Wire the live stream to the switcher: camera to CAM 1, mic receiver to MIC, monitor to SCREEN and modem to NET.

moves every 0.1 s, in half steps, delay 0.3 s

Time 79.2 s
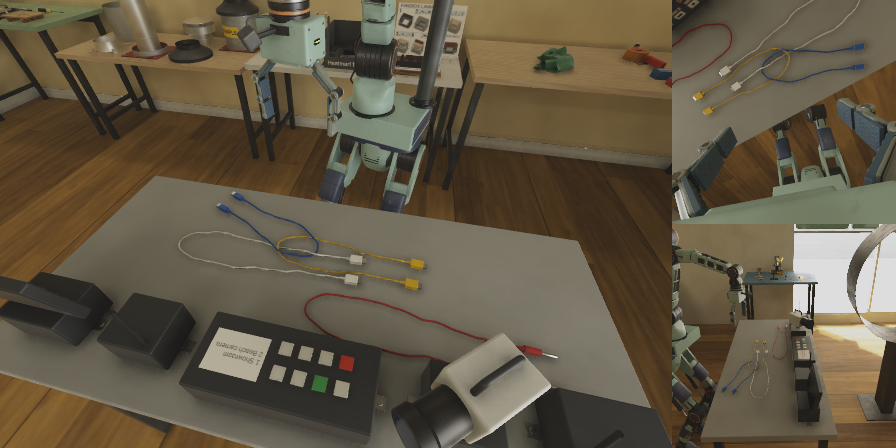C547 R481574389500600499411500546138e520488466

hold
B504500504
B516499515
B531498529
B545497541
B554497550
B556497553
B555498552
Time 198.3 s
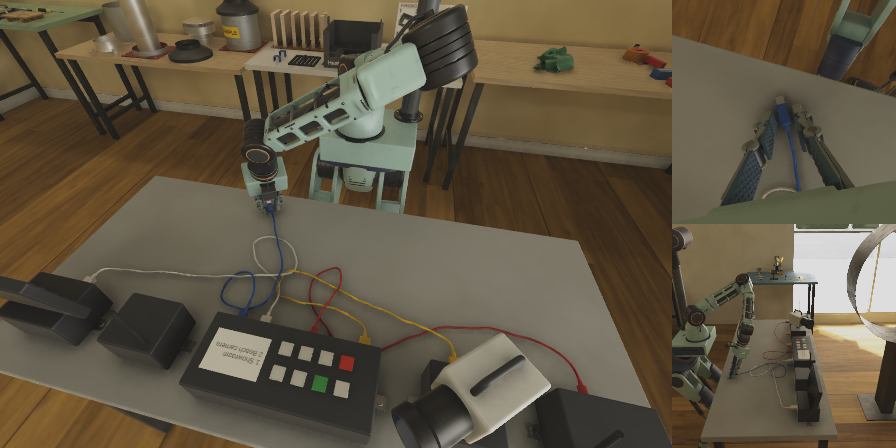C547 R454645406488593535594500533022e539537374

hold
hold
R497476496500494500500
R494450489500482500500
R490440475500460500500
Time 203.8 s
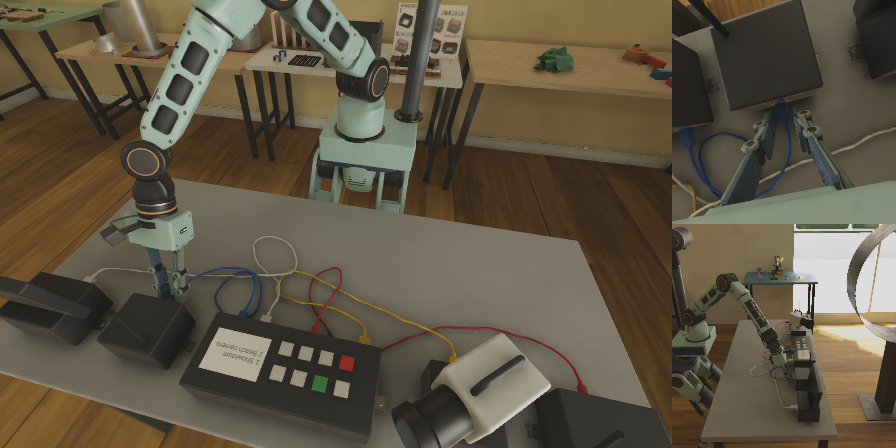C547 R415637331492593463402500522026e473516399

R543446525
R572448528
R597460520
R613476507
R620490489
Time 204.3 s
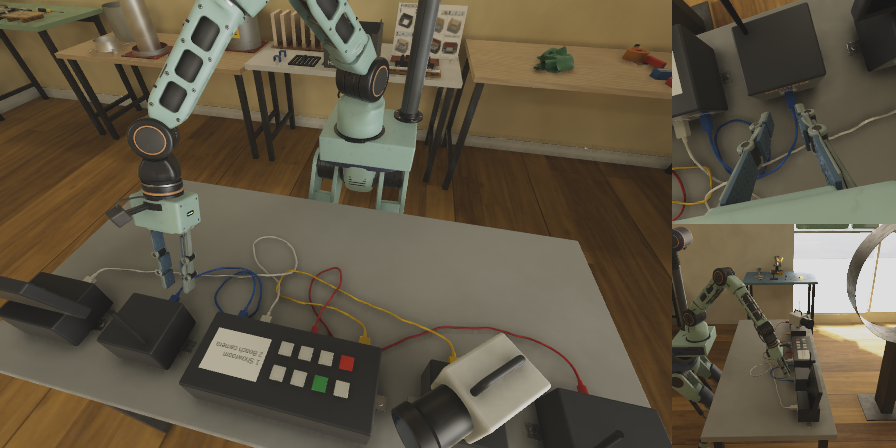C547 R422628335491593463402500522041e479510403

R618496480
R619500473
R619500471
R617500470
R619500469
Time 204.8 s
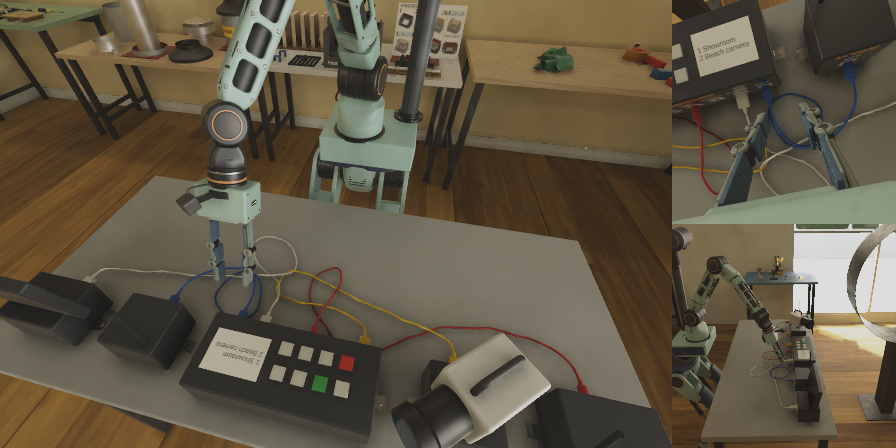C547 R453623334491593463402500522046e497498409

R619500471
R617500470
R614504464
R613508458
R601514452e574526473
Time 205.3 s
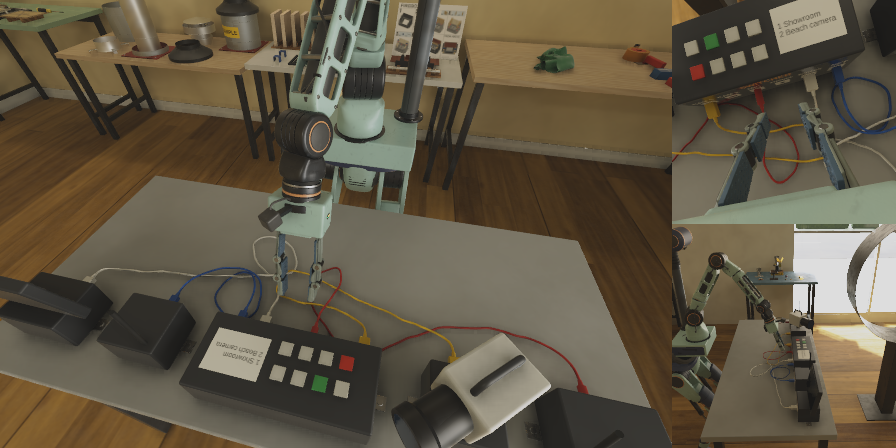C547 R485623326492593463402500522046e514496408

R585518451e566530468
R560518457e542528472
R535514470e521520480
R516506485e507510491
R505502495e499502496
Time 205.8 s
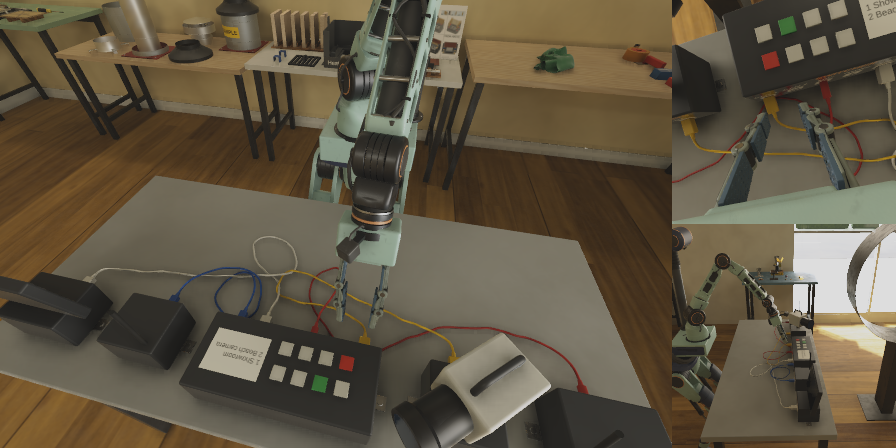C547 R512627314492593464402500522046e534502402

Re498500500
hold
hold
R499516492500500500489
R498532486
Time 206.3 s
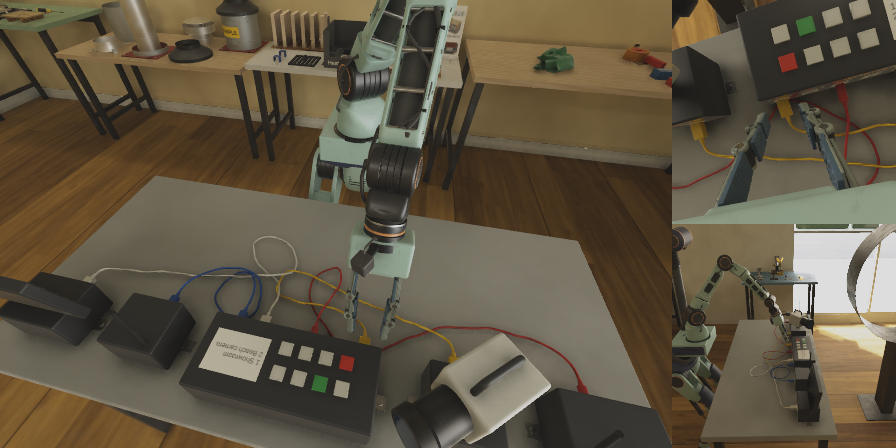C547 R515628311492593463402500522046e537505400

R498536486
R499528492
R499522496
R500518498
R500512500
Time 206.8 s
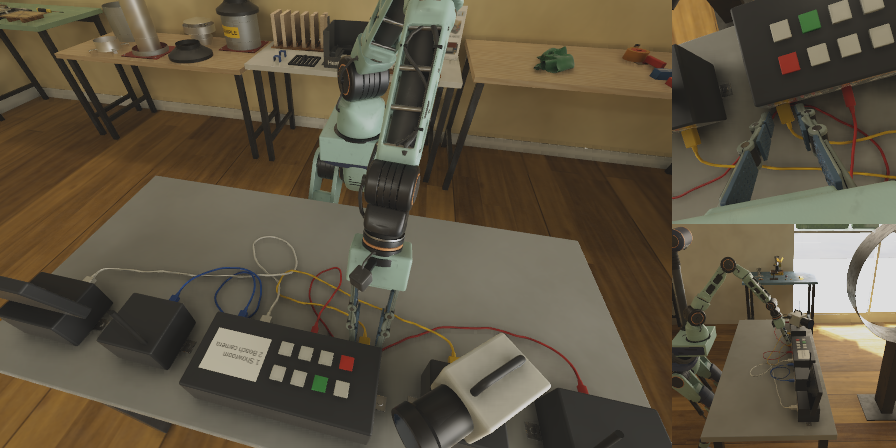C547 R515634309492593464402500522035e536508396

hold
R500502500
R500500500500500500465
hold
hold
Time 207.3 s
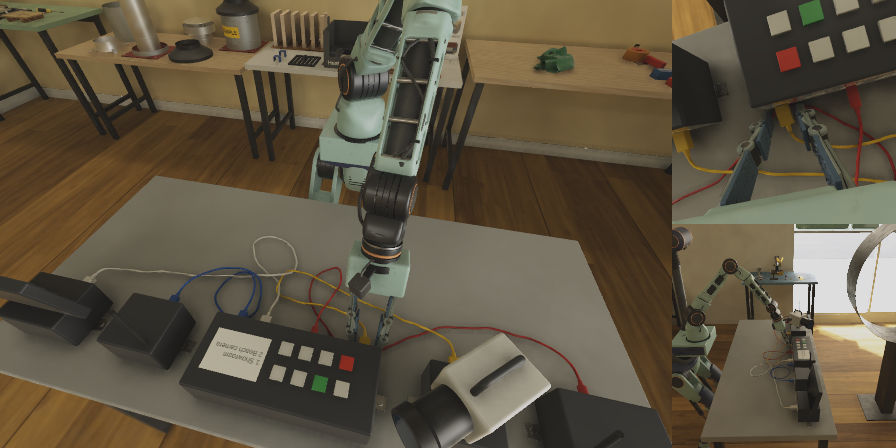C547 R515637308492593463402500522035e536510393

hold
hold
hold
hold
R499500494
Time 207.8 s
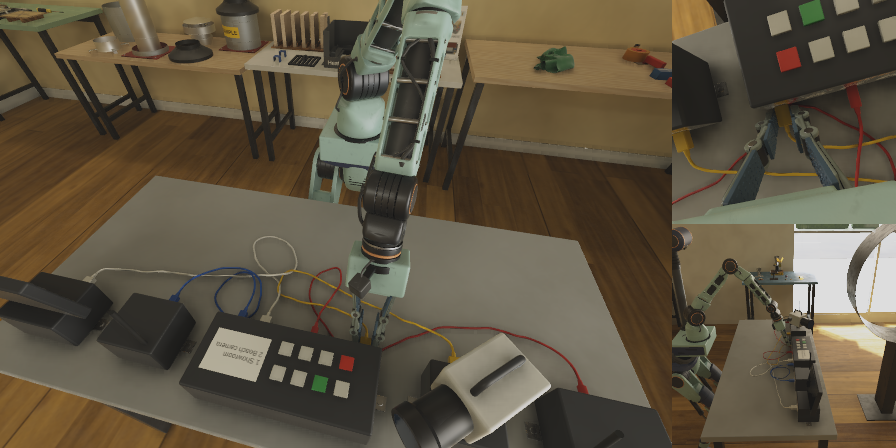C547 R515637308492593463402500522020e536510393

R498500486498500502500
R495500481
R494500475494500501500
R493502473
hold
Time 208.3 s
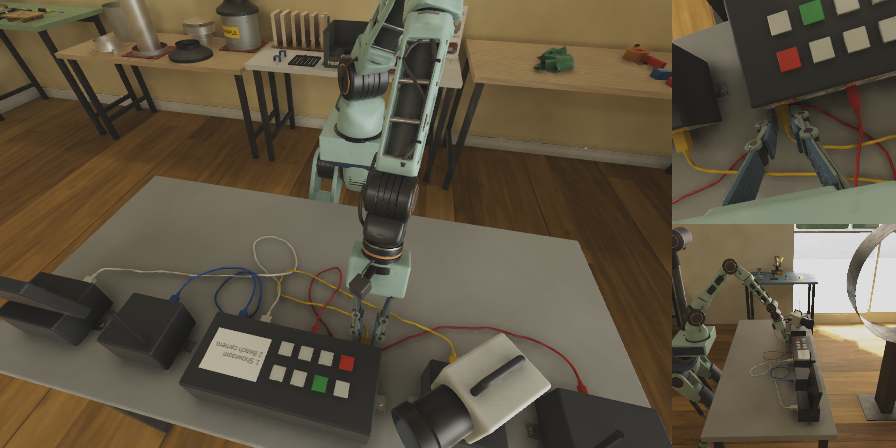C547 R515637308492593464402499522020e536510393

hold
R498500490496500501500
R500500502498500500500
R501498506
hold
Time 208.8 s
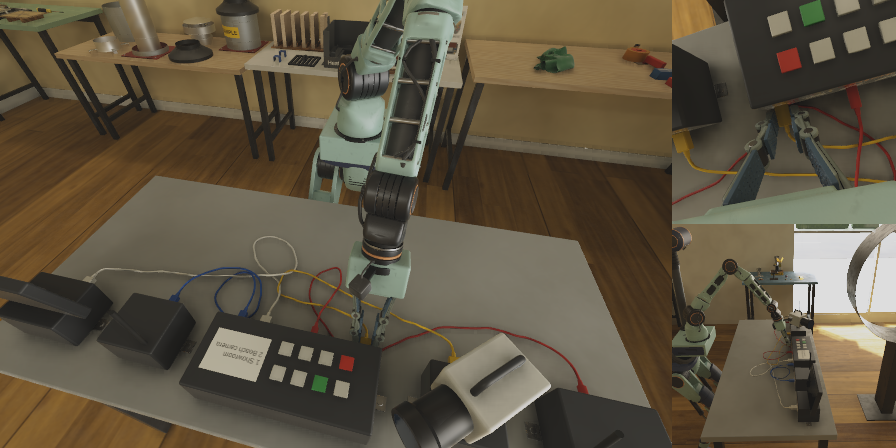C547 R515637308492593464402500522020e536511392

hold
R500498500
hold
hold
hold
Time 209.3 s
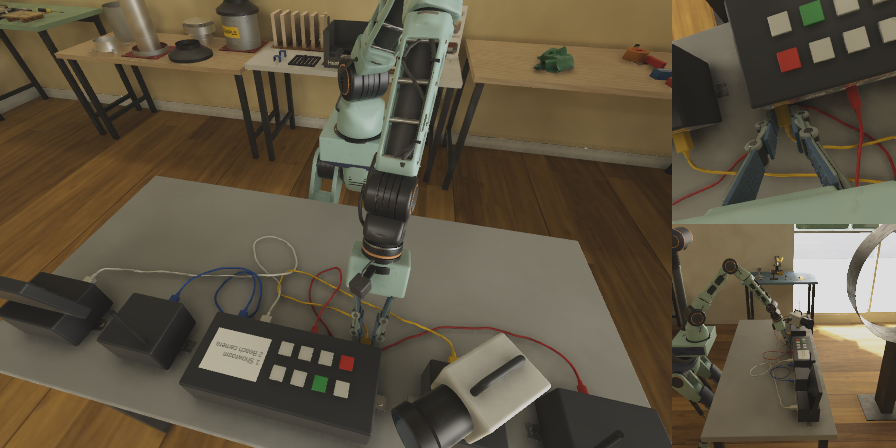C547 R515637308492593463402500522020e536510393

R500500502500500500512
hold
hold
hold
R500498500
R504484510
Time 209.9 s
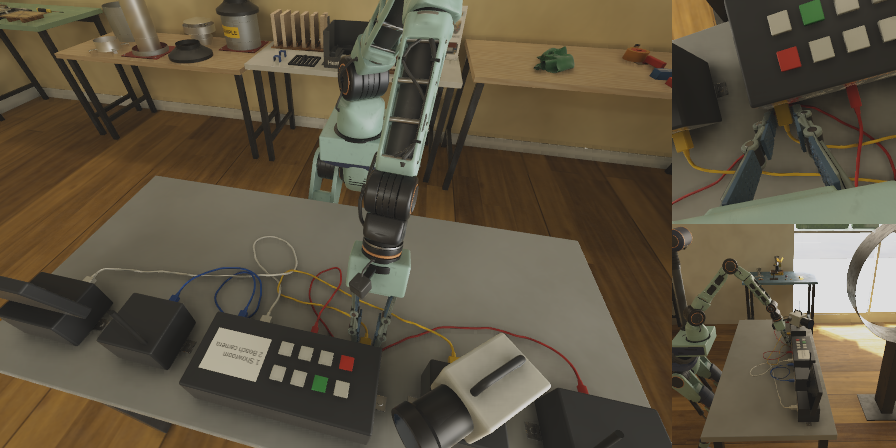C547 R515637308492593463402500522032e536510393

R510464521500500500503
R530458519
R553462511498500500500
R573476500496500503500
R584490492494500503500
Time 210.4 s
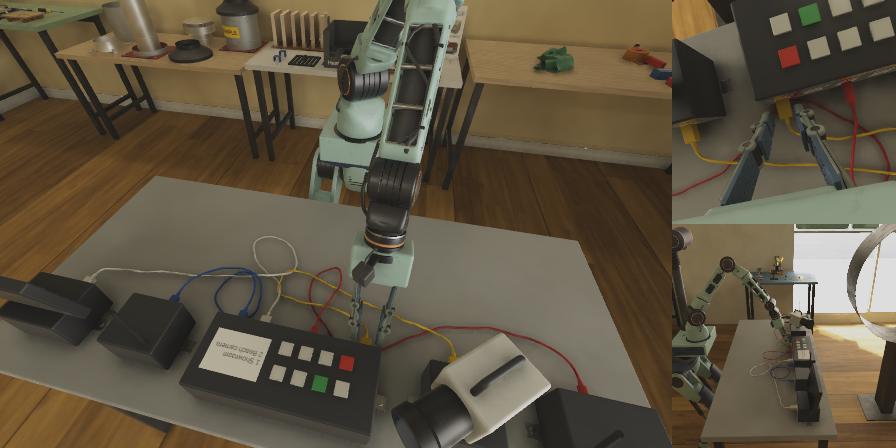C547 R516632311492593463402500522032e537507397

R587498487494500501500
R587500485494500501500
R586504479494500501500
R583512474494500501500
R568518468
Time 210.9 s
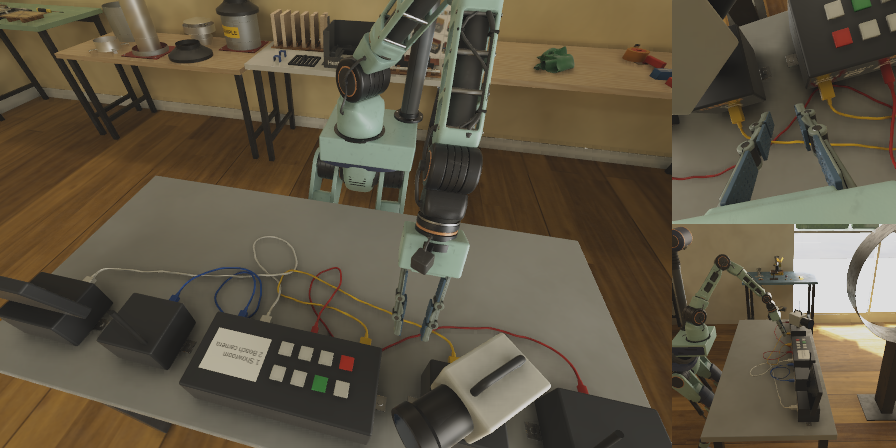C547 R537628310491591459402500522035e550507404

R549520467
R528524475498498500500
R509528482
R498526488
R497524492
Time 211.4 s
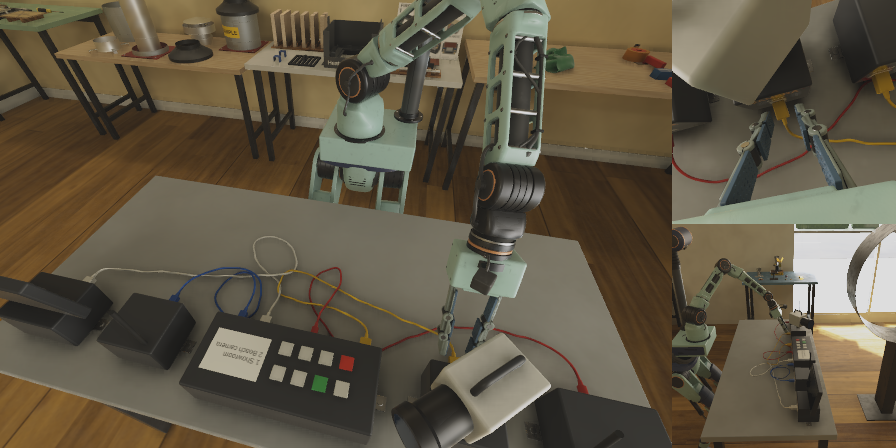C547 R555632302490589457402500522035e564516403

R500516498
hold
hold
R498500500500500500465
hold
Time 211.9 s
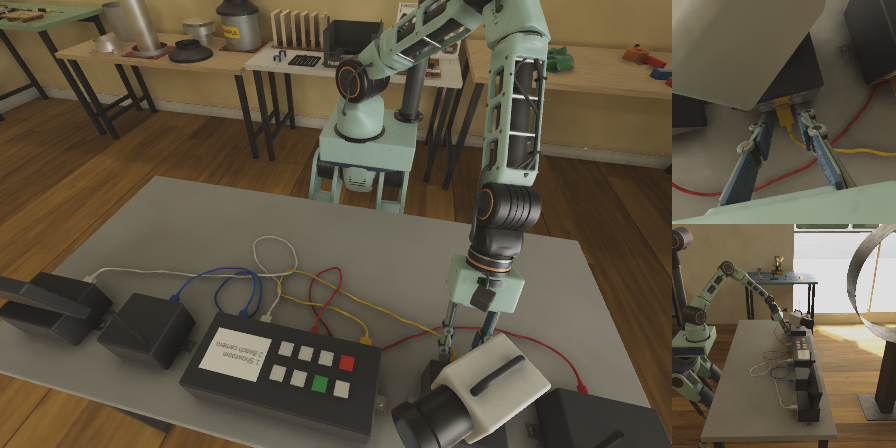C547 R556638300490589456402500521035e565520399

hold
hold
hold
hold
hold
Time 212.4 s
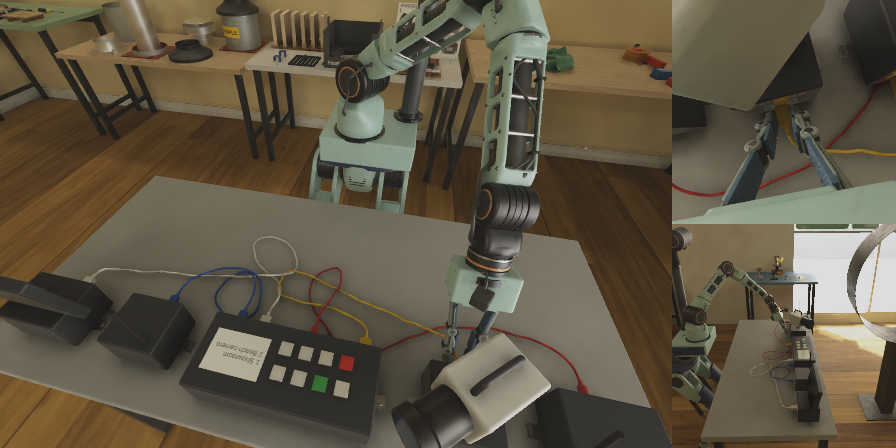C547 R555638300490589456402500521020e565520399

R499500496
R498500488498502500500
R497500482
R494500475496500501500
R494500475
hold
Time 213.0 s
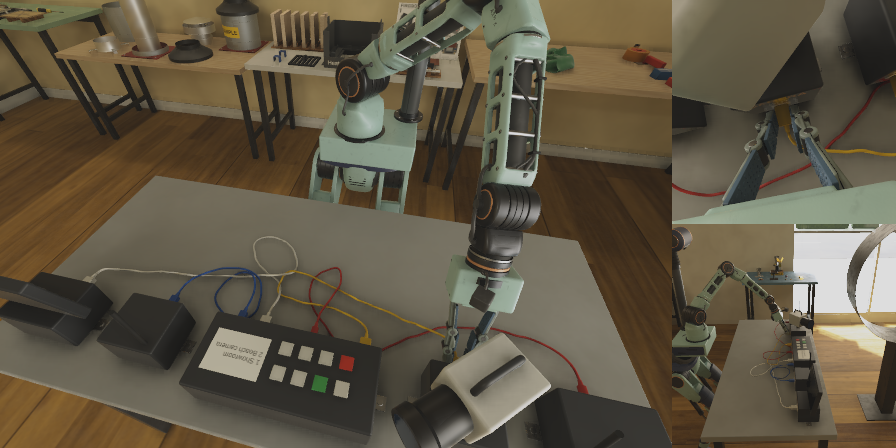C547 R555638300490589456402500521020e565521399

hold
R498500490496498501500
R501500504498498500500
R501498506
R501498506
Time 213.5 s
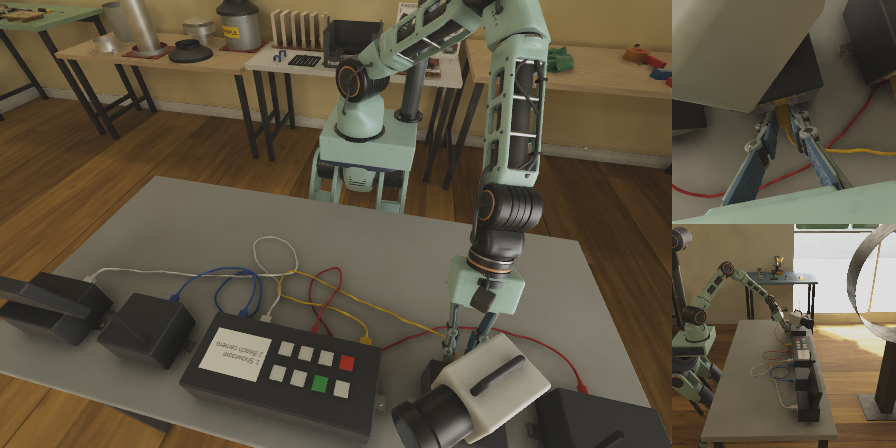C547 R555638299490589456402500522020e565521398

hold
hold
R500498502
hold
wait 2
R500500500
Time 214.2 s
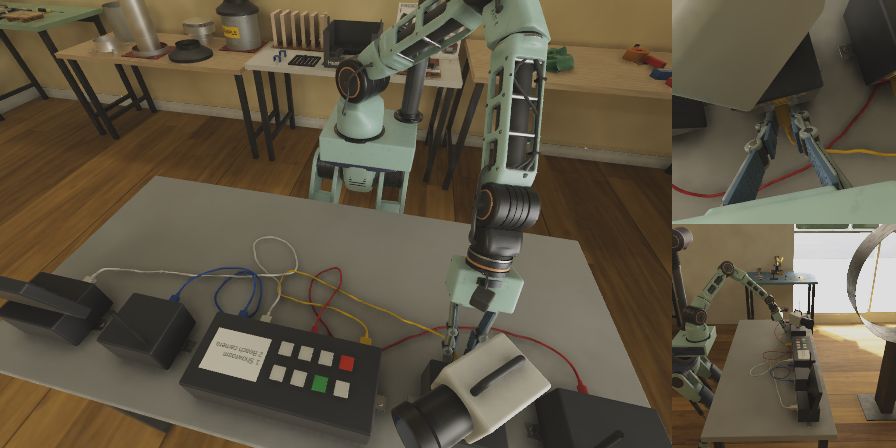C547 R555638300490589455402500521020e565520399

hold
hold
hold
R500500500500500500512
hold
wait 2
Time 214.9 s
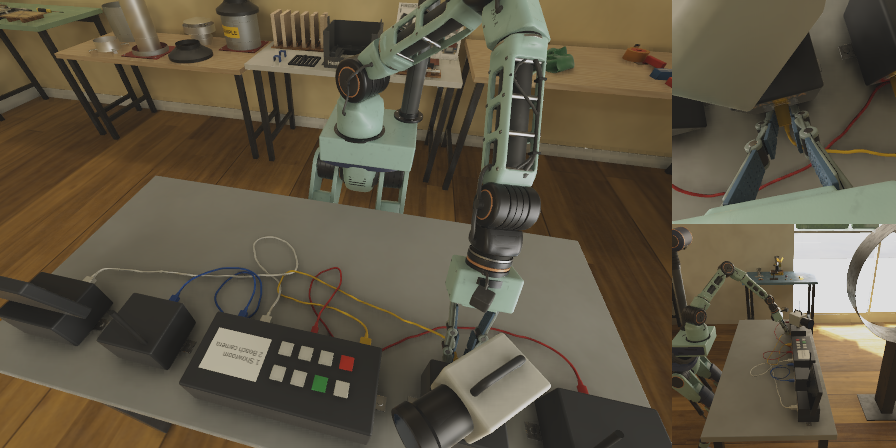C547 R555638300490589455402500521020e565520399

R501494504
R505474517
R508450537500500500538
R513432561
R518426578
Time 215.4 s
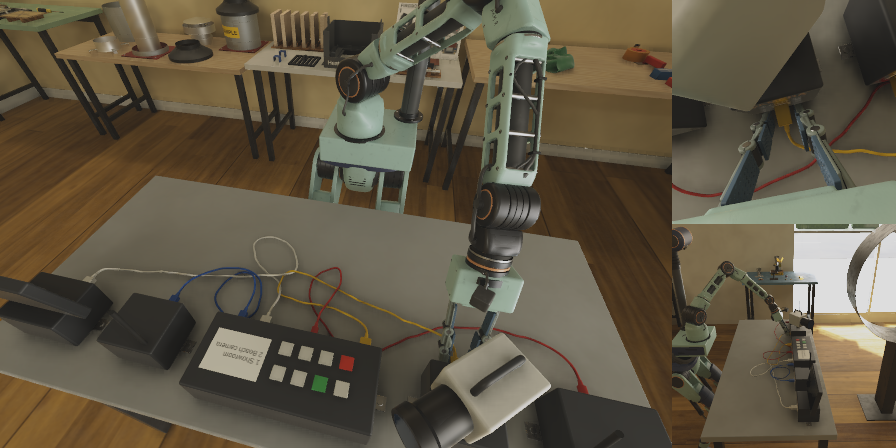C547 R555637300490589456402500521032e565520399

R519430586
R519442584
R513458565
R509472543
R503488520
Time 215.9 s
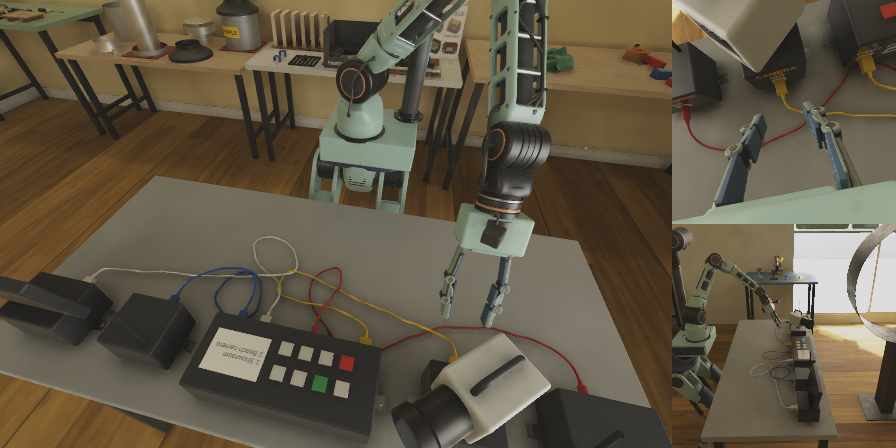C547 R559620317491589455402500521064e564506419

hold
hold
hold
hold
hold
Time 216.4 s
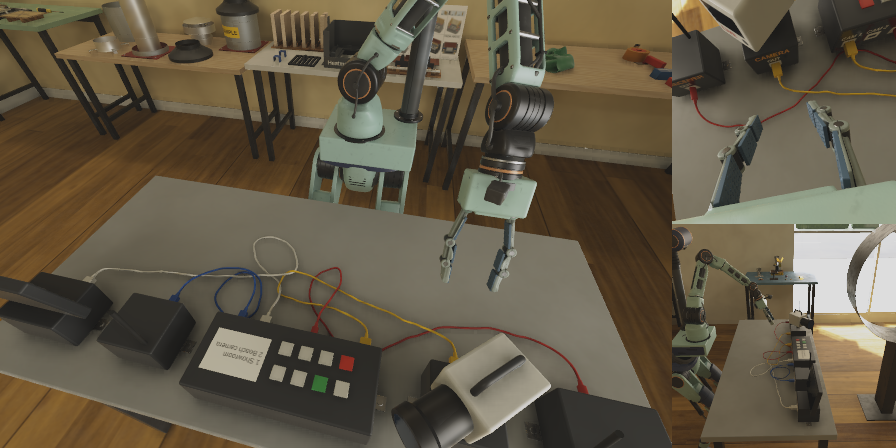C547 R561614327490589455402500521070e563501430

hold
hold
hold
hold
hold
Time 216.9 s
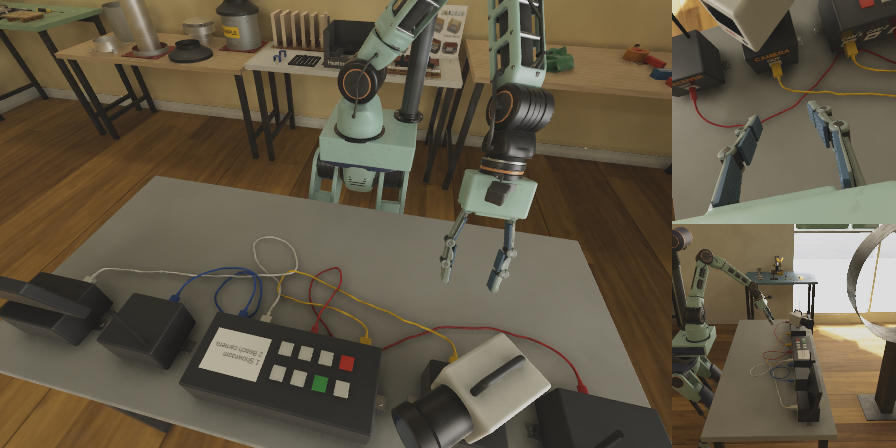C547 R561614327490589456402500521070e563501429

hold
hold
hold
hold
hold
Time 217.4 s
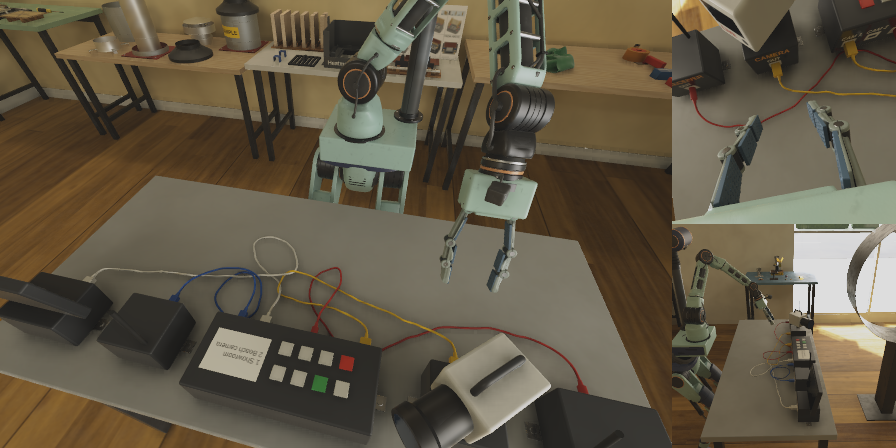C547 R561614327490589456402500521070e563501429

done
